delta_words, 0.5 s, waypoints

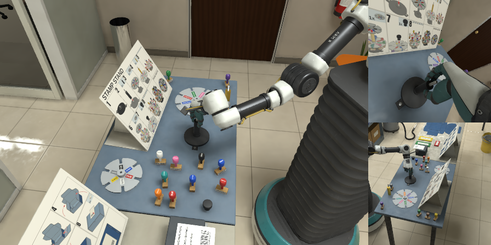R 41 794 794, -2 100 2, -34 -3 94, 20, tips 14 29 124, 24 64 125, 6 64 125, -10 43 55, -22 42 51. Base. Camera 888, -1 71 71, 100 1 0

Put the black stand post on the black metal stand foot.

R right 2 down 1 away 1 tipnear 1 ccw 54 tipright 1 open 7t501497500i500504500m500504500r500498504l501498503 B500500500
